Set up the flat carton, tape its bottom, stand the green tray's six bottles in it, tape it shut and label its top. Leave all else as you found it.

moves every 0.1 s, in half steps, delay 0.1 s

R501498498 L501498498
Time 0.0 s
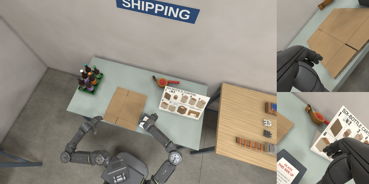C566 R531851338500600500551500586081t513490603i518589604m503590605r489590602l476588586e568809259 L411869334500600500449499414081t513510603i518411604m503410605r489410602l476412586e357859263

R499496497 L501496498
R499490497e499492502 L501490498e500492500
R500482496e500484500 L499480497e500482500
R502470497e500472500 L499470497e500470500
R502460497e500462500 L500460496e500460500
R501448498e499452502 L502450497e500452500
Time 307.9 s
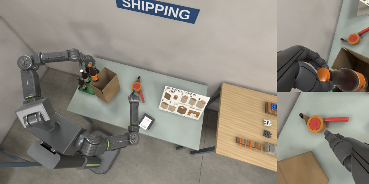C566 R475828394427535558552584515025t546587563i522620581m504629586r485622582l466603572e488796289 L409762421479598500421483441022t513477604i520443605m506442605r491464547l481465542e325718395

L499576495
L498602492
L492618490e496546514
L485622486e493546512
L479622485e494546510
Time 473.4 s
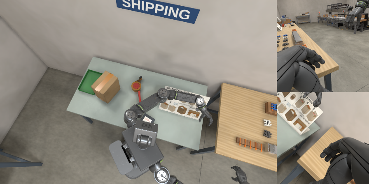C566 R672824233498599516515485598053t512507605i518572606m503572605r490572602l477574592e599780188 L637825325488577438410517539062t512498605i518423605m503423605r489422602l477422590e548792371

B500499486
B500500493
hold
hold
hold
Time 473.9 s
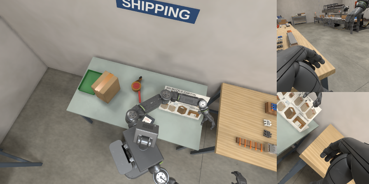C566 R670824225499599516520485597053t512507605i518572606m503572605r490572602l477574592e596780183 L640825318485577438411517543062t512498605i518423605m503423605r489422602l477422590e553792368

hold
L490506501492496493500t500505500i500496500m500495500r500496500l500496499
L484514504482492487500t500510499i500492500m500490500r500491500l500492497
L470530510471486478500t501514497i500486497m500485499r500485498l501492496
L460540513462480470500t501516494i500484494m500483495r501485496l501490494
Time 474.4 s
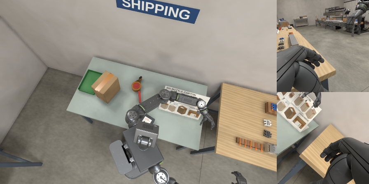C566 R671824224499599516520485597053t512507605i518572606m503572605r490572602l477574592e596780183 L639827318489575435411522540076t512505604i518417605m503416605r489416603l477416588e551794370

L446546519458472465500t501517492i500482491m500484492r501486493l500487491
L436548525457466463500t497517490i500482488m500482488r500483489l497483485
L424548534460458462500t499513490i500486489m500487490r500488492
L409548543464454462500t500507493i500492493m500492493r500491493
L389544557474450461500t501504495m500497497r500495496e322650493
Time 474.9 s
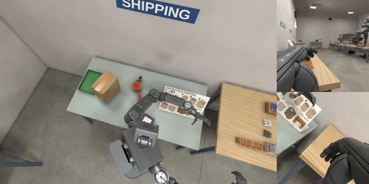C566 R671824225499599516520485597053t512507605i518572606m503572605r490572602l477574592e596780183 L630835321519555419414550514081t512529592i518392591m503391592r490393591l475399574e534815380

L372540573485450463500l499497496
L360532586496454467500l499497496
L354526594508460472500
L354518599516468477500
L356512600525474482500
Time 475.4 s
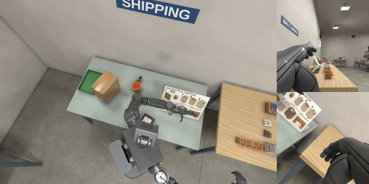C566 R670823225499599516520485597053t512507605i518572606m503572605r490572602l477574592e596780183 L607841335554542427428568486081t512531589i518390589m503390591r490389588l475397572e498838378

L358508604532482486500e340482495
L360506605536488491500
L363506607538494495500e365456496
L366506606539498500500
L368508607541502506500
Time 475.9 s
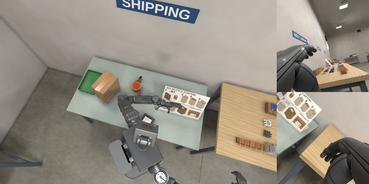C566 R670824225499599516520485597053t512507605i518572606m503572605r490572602l477574592e596780183 L583842354564550442434575492081t512532589i518390589m503390591r490389588l475396572e467836377

L370510611540504510500
L372514612538506514500e415424505
L374516613538508518500
L375520614536510522500
L379524616536512526500e455434508
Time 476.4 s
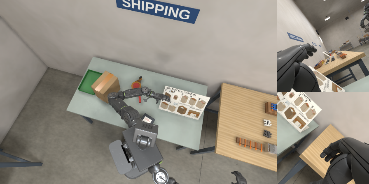C566 R670824225499599516520485597053t512507605i518572606m503572605r490572602l477574592e596780184 L557846377559569458429569514081t512531589i518390589m503390591r490389588l475396571e448823376

L380530617533512531500e468440511
L382536618532510533500e479444515
L385542618528508535500e490464513
L385548618527508537500
L388556617524506538500
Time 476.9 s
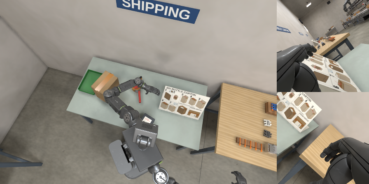C566 R670824225499599516520485597053t512507605i518572606m503572605r490572602l477574592e596780184 L534853399542586471419550531081t512531589i518390589m503390591r490389588l474396571e441812378

L390562616524504538500
L394568614524500538500e521462536
L397574613524498538500e529460541
L402578609523496535500e535466539
L407582605522494534500e545480538
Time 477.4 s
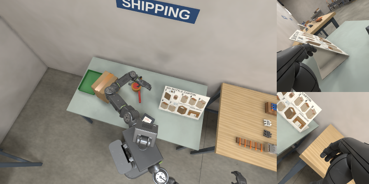C566 R670823225499599516520485597053t512507605i518572606m503572605r490572602l477574592e596780184 L516864419522596483412527538081t512531589i518390589m503390591r490389588l474396571e444807382

L414580596522494530500e548496533
L424576587521492527500e549508527
L439564571520494521500
L452552553516494516500
L469532533
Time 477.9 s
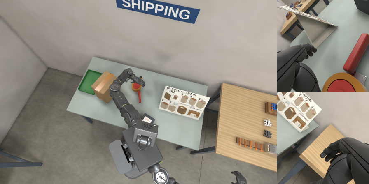C566 R670823225499599516520485597053t512507605i518572606m503572605r490572602l477574592e596780184 L499880439504600497407505536081t512531589i518390589m503390591r490389588l474395571e452807388

L482518517
hold
hold
hold
hold
hold
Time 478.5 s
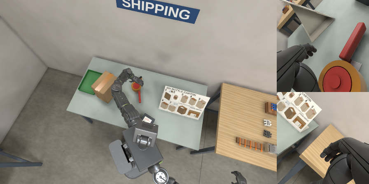C566 R670823225499599516520485597053t512507605i518572606m503572605r490572602l477574592e596780184 L496883442500600500406500535081t512531589i518390589m503390591r490389588l474395571e456809389

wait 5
Le499508497
hold
hold
hold
hold
L498500499
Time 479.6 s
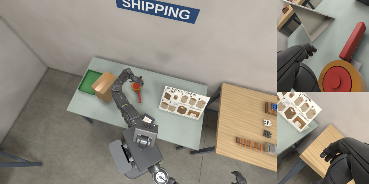C566 R670823225499599516520485597053t512507605i518572606m503572605r490572602l477574592e596780184 L496883442500600500406500535081t512531589i518390589m503390591r490389588l474395571e455810389

L500510500
L498526499
L498544499
L498558499
L500558500
L500552500
